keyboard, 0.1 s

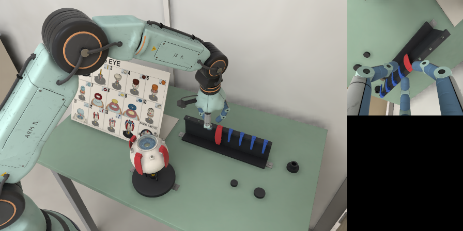R 85 673 661, 6 99 10, 29 -12 95, 30, tips 0 -23 147, 20 12 147, -20 12 147. Base. Camera 1646, -4 70 72, 100 6 0

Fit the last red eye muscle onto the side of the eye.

> d9 f7 w7 e2 x1
